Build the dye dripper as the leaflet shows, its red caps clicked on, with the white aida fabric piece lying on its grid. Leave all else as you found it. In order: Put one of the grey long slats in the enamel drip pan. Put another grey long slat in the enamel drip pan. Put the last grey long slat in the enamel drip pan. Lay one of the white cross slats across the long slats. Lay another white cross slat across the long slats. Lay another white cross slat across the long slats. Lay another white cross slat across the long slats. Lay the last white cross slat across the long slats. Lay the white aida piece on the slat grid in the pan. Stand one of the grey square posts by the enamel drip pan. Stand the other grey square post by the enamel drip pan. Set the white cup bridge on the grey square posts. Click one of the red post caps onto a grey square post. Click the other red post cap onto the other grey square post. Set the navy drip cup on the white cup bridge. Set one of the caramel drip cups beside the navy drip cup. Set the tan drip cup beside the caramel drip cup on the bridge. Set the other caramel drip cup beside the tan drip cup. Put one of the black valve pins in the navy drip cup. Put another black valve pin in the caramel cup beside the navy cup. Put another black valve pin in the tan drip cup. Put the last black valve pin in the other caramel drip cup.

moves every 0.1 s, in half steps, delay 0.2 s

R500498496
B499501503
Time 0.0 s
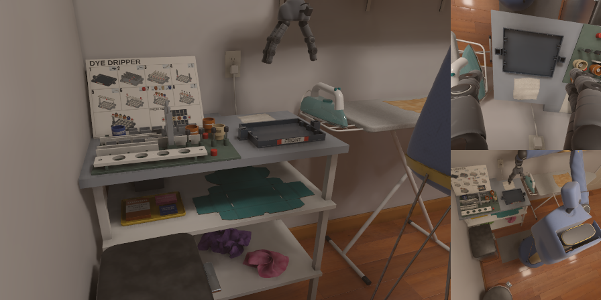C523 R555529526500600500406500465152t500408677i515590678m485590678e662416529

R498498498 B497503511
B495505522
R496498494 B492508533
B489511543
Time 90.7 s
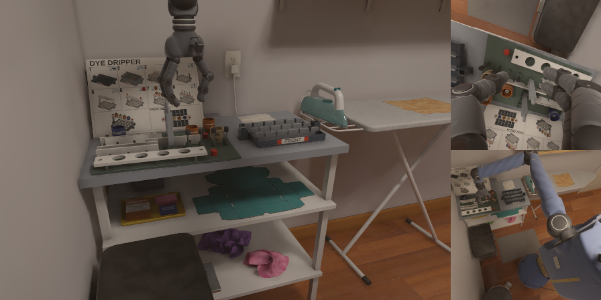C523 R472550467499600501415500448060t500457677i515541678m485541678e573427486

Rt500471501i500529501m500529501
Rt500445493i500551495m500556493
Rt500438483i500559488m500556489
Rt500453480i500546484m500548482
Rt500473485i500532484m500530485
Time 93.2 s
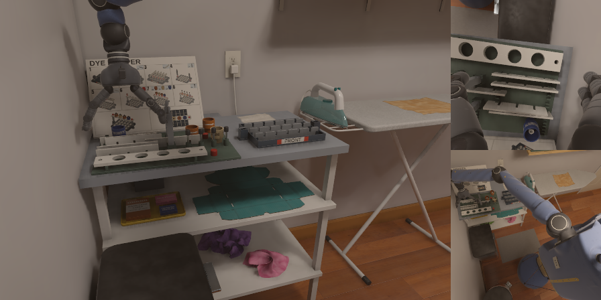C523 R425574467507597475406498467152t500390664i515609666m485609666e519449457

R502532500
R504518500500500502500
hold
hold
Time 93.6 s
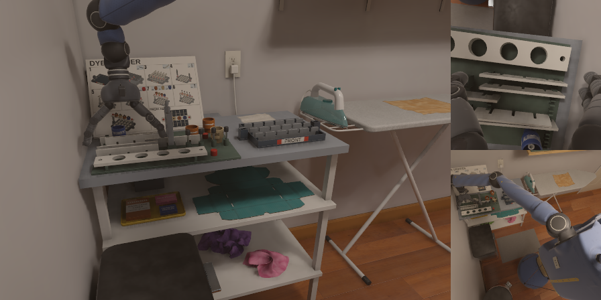C523 R423584468506597476406498467152t500389664i515609666m485609665e514456451

R510502495502500500500
R512510493
R510516493
R506518496
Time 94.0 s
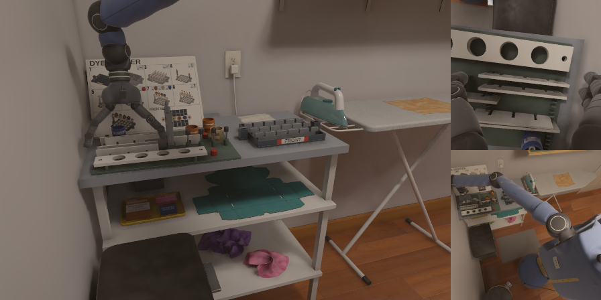C523 R424586468506597476406498467152t500389664i515609666m485609665e514457451

R504516498
R506510498
hold
hold
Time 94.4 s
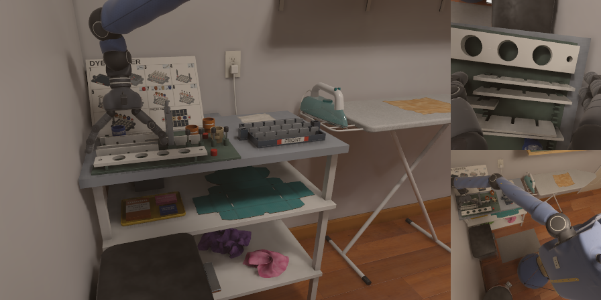C523 R424590468506597476406498467152t500389664i515609666m485609665e513459450

hold
hold
Rt500503502i500495503m500496503
Rt500511508i500488509m500488509
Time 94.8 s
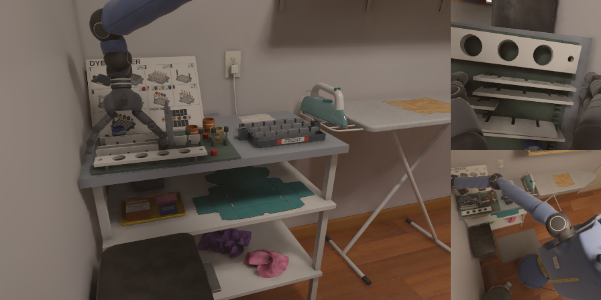C523 R424590468506597476406498467152t500389664i515609666m485609665e514459450

hold
Rt500509507i500495504m500494504
Rt500501500i500499499m500498500
Rt500509503i500494501m500491503
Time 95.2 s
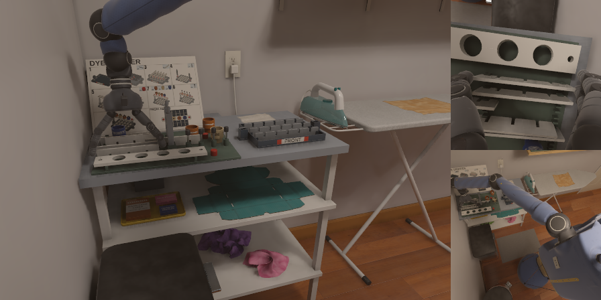C523 R424590468506597476406498467152t500396669i515600673m485603671e513460450

Rt500517506i500487504m500483506
Rt500517507m500483507
Rt500522510i500486507m500476511
R506486496i500490504m500474511
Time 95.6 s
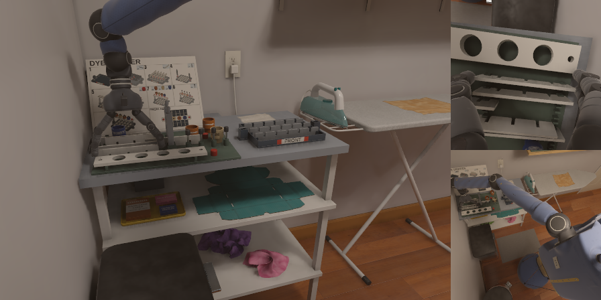C523 R424590468507597476406498467152t500399670i515591675m485603670e513460449

R506474498t500521509i500492504m500472512
R508456498t500517507i500494502m500474511
R510438497t500511505i500502500m500478510
R514418497500498500500t500506503i500506498m500481509
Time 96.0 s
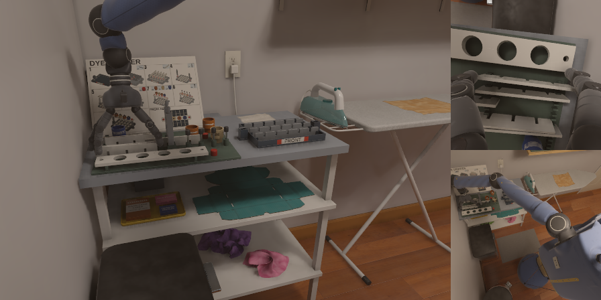C523 R424587468506597476406498467152t500402673i515581680m485605670e514458451

R518406495500496500500t500503501i500509497m500483508
R522398493500496500500t500502501i500509497m500486507
R530400492498494498500i500508498m500489506
R554418491498486498500t500504502i500506498m500491504
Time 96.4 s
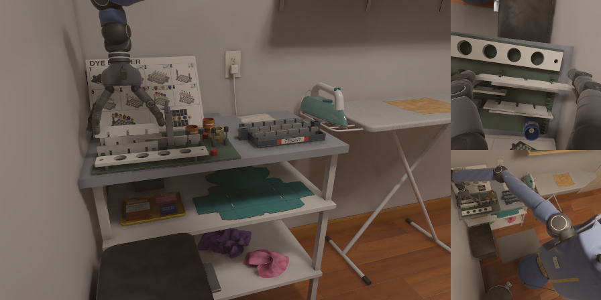C523 R426569467506597477406497466152t500398671i515587678m485602672e521449459

R577442488498480498500i500504498m500493503
R598474490498476498500m500494503
R608498492498474498500t500506503
R610510494498472498500t500509505i500497501m500490505
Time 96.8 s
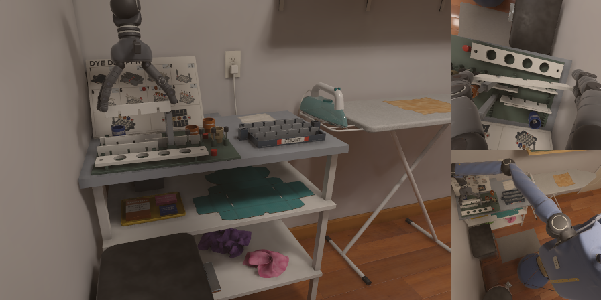C523 R439554466508597478411497455152t500396670i515594676m485601672e535441469

R608512498498472498500t500514507i500492503m500485507
R608514502498472498500t500518508i500488504m500480508
R609514506498472498500t500514507i500493503m500482508
R609514512498470498500t500509504i500500501m500485506
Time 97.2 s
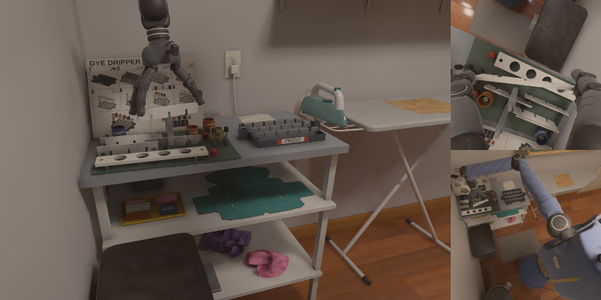C523 R462557465513597480422498438152t500399671i515590677m485603672e552436478

R607512516500470498500t500506503i500505499m500487506
R607512520500470498500t500504501i500506497m500489505e559492521
R605512522498472500500t500503501i500506497m500490505e561492517
R606514528498470500500i500505498e559484515
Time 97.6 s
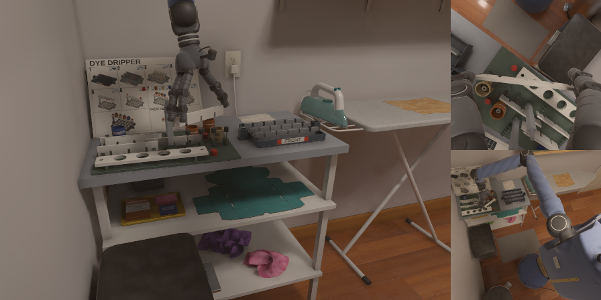C523 R485560468518597484437499422152t500398671i515588678m485602672e567430484

R606514534500470498500t500503502i500504499m500492504e551478511
R600514536500470498500i500503499m500493503e549478509
R596512541500470500500t500505503i500501500m500493503e550478507
R597512544500470500500t500510505i500496501m500490504e548474505
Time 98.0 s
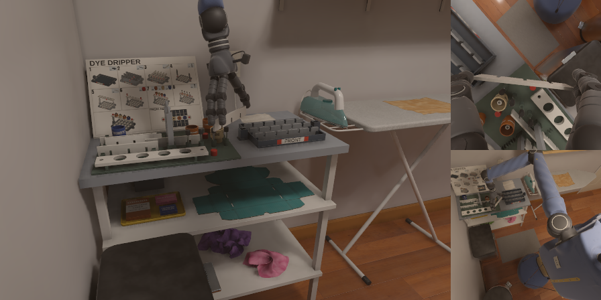C523 R507564474521597488457498410152t500396670i515594676m485601672e582426488

R595512549500472500500t500514507i500493503m500487506e544474503
R591512555500472500500t500513506e538474502
R589512557500472500500t500511505e538480502
R588512561500470500500t500506503i500501499m500488506e534480500
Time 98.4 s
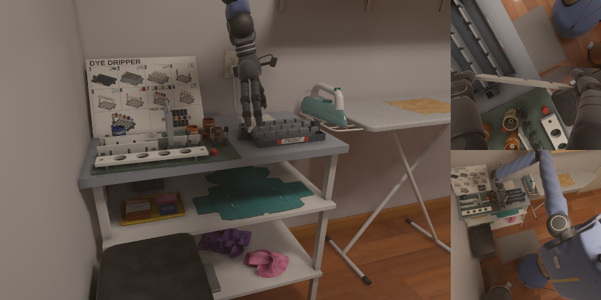C523 R527568485523597493478498402152t500398671i515590677m485602672e595420489

R584512565502470500500t500503502i500504499m500488506e528476498
R580512567502472500500t500502501i500505498m500489505e526482499
R578510570500474500500i500504498m500491504
R576510572500474500500i500503498
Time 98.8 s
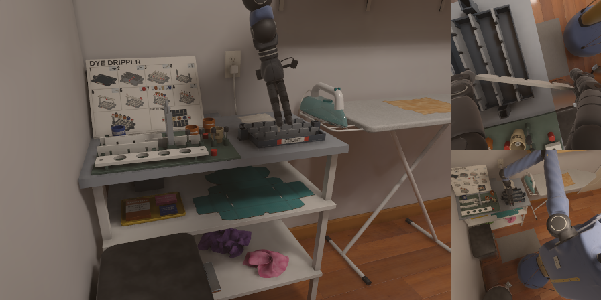C523 R546571499525597498501498400152t500398671i515591677m485602672e604414489

R572510574502472500500m500494503e512486497
R566512572502474502500t500507504i500499501m500492504e512496499
R560512573502476502500t500511505i500495502m500489505e506498500
R550514561502480500500t500514506i500492503m500485506e494502500
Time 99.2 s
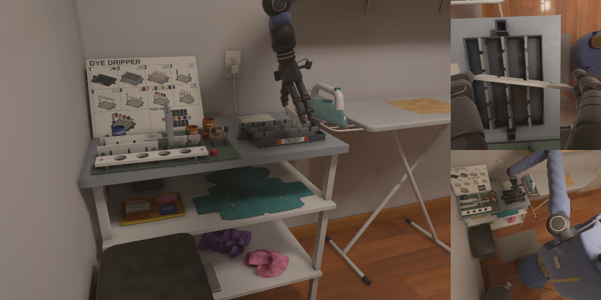C523 R562574515525597503521498402152t500397670i515595675m485601672e610409488

R537514548502484500500t500512506i500494502e490512503
R524512533502490500500t500509504i500499500m500486506e488514503
R515508519502494500500t500506503i500502499m500487506e486514503
R506504506t500504502i500504498m500489505e486508501
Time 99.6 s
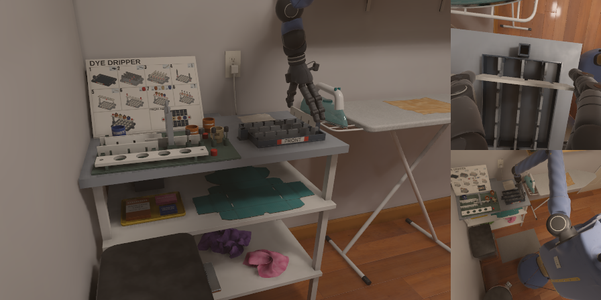C523 R572578529524597506534498406152t500399671i515588678m485602671e612408488

R502498500t500503502i500505499m500490505
Rt500503502i500505499m500491505
Ri500504499m500492504
Ri500501499
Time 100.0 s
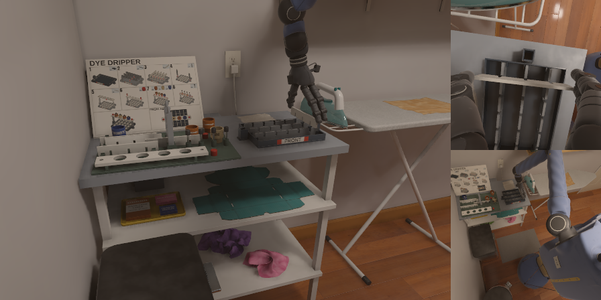C523 R573580530524597507536498407152t500397670i515593676m485601672e611408488

Rm500493503
R498498496m500494503
R496498496t500507503i500499500m500493503
Rt500509504i500497501m500491504
Rt500510505i500496502m500489505
Rt500513506i500494503m500485507
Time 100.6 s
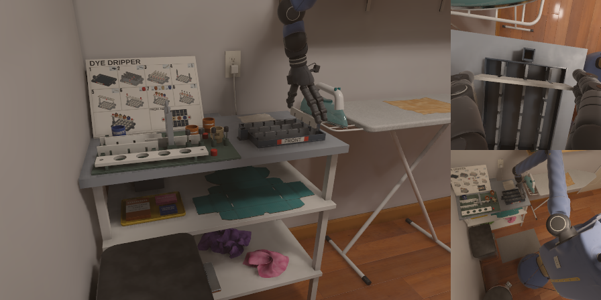C523 R573580530524597508536498407152t500397670i515594676m485602672e611408488

Rt500511505
R500498498t500506503i500501500m500489505
R500500496t500503502i500504498m500490505
R500502496t500502501i500505497
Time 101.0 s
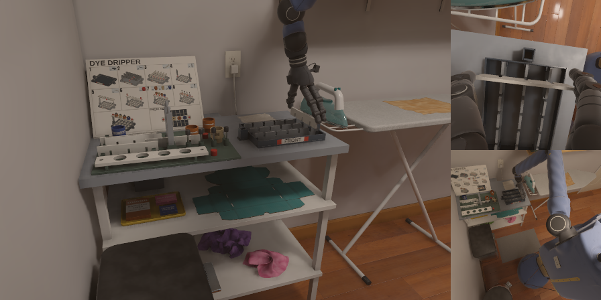C523 R573580530524597508536498407152t500399671i515588678m485603672e611408488

R500502496i500504498m500491504
R500504498500500498500i500503499m500493504
R500506498t500504502i500503499m500494503
R500508496i500501500
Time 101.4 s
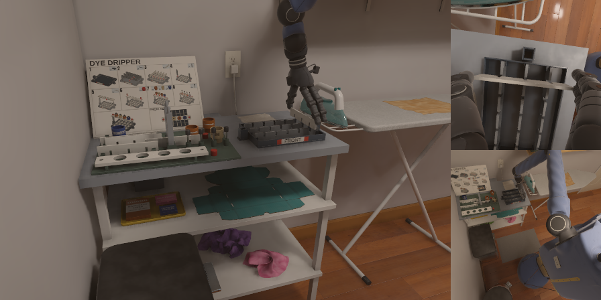C523 R573581530524597507536498407152t500397670i515593676m485601673e610409488

R500508496t500507504i500498501m500491504
R500508496t500511505i500495502m500489505
R500508498t500513506i500493502m500487505
R500508498t500511505i500495502m500488505
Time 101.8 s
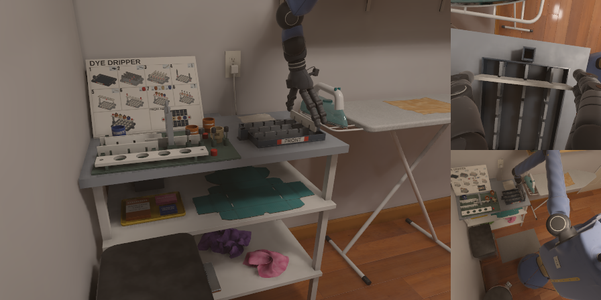C523 R573583530525597507536498407152t500397670i515594676m485601673e608410488

R500508498t500507503i500499500m500488505
R500508498t500504502i500503499m500489505
R500508498t500503502i500504499m500490505
R500506496i500504499
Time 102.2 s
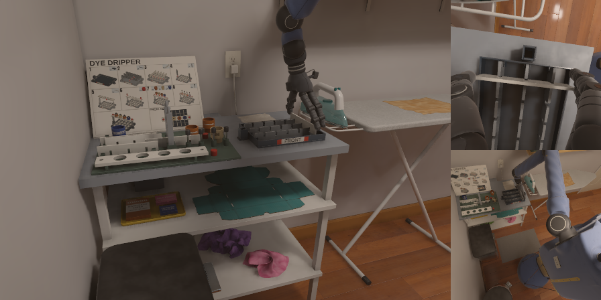C523 R573586530525597507536498407152t500399671i515589677m485602672e606412489

R500506496t500504502m500492504
R500508498
R500510498t500506503i500499500m500491504
R500506496t500508504i500498501m500490505
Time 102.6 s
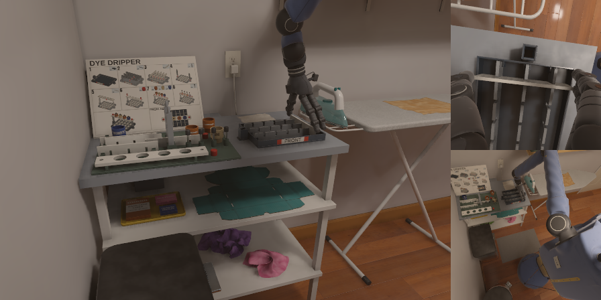C523 R573588530525597507536498407152t500397670i515594676m485601672e605413489

Rt500511506i500496502m500488506
R500498498t500513506i500495502m500486506
Rt500510505i500497501m500487506
Rt500506503i500501499m500488505
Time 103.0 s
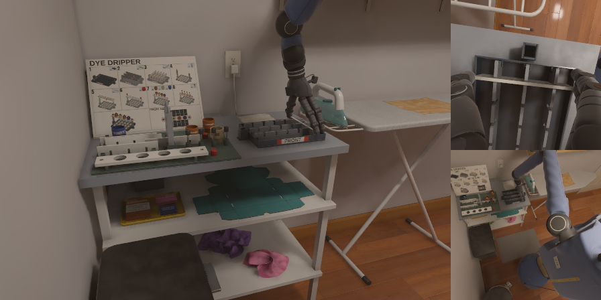C523 R572590530525597507536498407152t500398671i515591677m485602672e604414489

Rt500503502i500502500m500493504
Rt500501500i500501500m500499501
Rt500499499i500501500m500501499
Rt500498498i500502499m500502498
Rt500497497i500504498m500503497
Rt500494496i500509495m500505496
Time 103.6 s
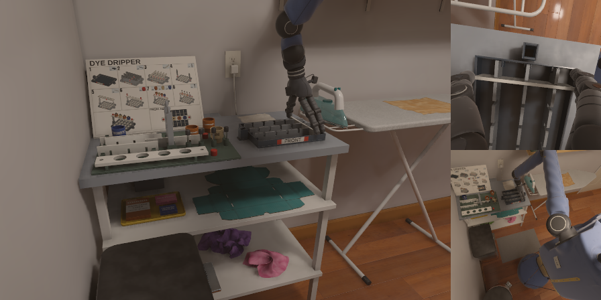C523 R572590530525597507536498407152t500398670i515591678m485604671e604414489

Rt500490492i500517488m500508493
Rt500494496m500505496
Rm500502498
Rm500499500
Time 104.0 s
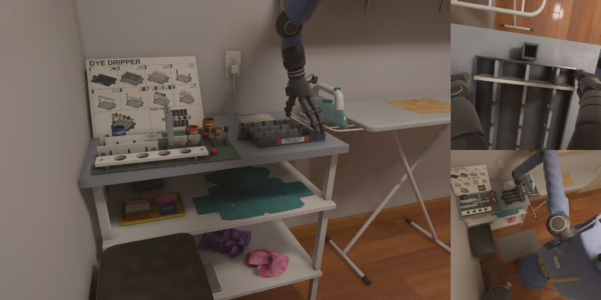C523 R572590530525597507536498407152t500391666i515599673m485608667e604414489

hold
hold
R500488496e502510502
R500472496e506496500
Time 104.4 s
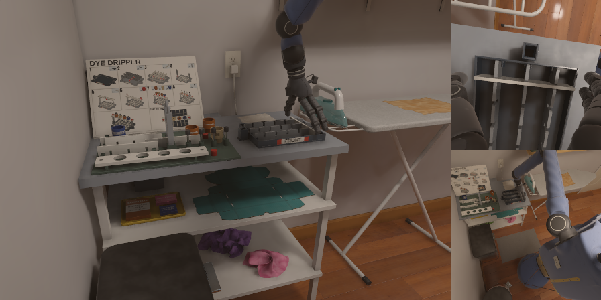C523 R572590530525597507536498407152t500389664i515609665m485610665e604414489

R492458494500496500500e504486498
R469450490500490500500e498488498
R445448487500484500500
R421458481500478500500
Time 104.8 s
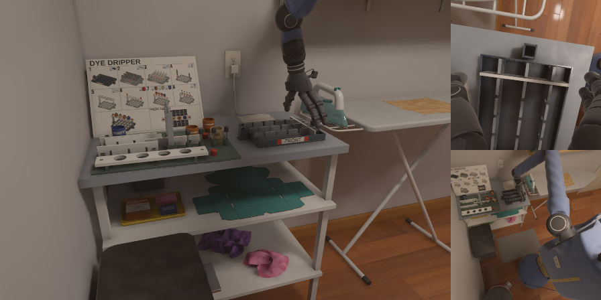C523 R571583530524597508538498408152t500389664i515609665m485610665e607411489

R405468477500474498500
R396476476500474498500e440520499
R396480476500472500500e444524499
R396480476500472500500e440522497
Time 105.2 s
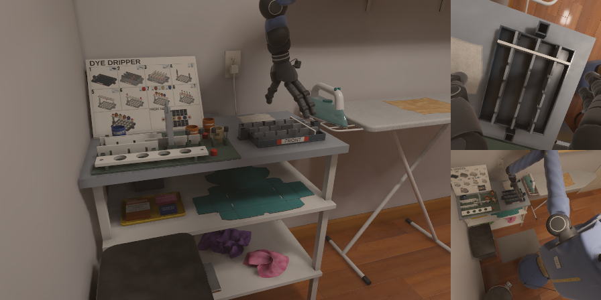C523 R553575526523597512553498415152t500389664i515609665m485610665e603408488

R400478476500472500500e440524497
R400478476500472500500e442528497
R401478478502472500500e442528495
R398478476502472500500e444532495
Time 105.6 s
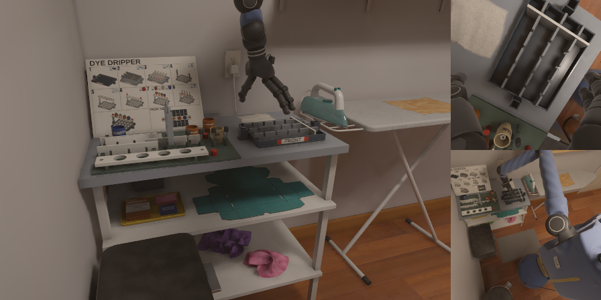C523 R531571522520597516570498429152t500389664i515609665m485610665e593411488

R400478476500472500500
R401478478500472500500
R402480476502472500500
R401478478502472502500
